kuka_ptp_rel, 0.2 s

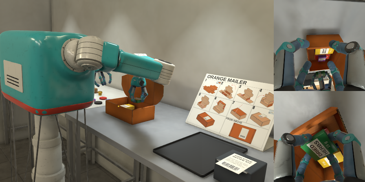R joints 70 31 -62 90 76 -96 -32, 468 -97 120, -1 1 -100, -18 98 1, 43, tips 0 -29 121, 31 0 122, 0 28 121, -30 0 122. L joints 45 44 -29 110 73 -97 -79, 454 183 166, 13 -34 -93, 73 66 -14, 56, tips 0 35 123, 35 0 123, 0 -35 123, -35 0 123. Torso joints 508. Base. Camera -454 -991 448, 70 68 -21, 71 -71 4

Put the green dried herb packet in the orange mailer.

R: PTP_REL {A1 2.09, A2 -5.48, A3 -0.56, A4 -8.08, A5 -0.94, A6 0.96, A7 -0.04}
R: GRIP(28.2)
L: PTP_REL {A1 0.04, A2 -0.04, A3 -0.04, A4 0.04, A5 -0.03, A6 -0.03, A7 0.09}
L: GRIP(56.6)
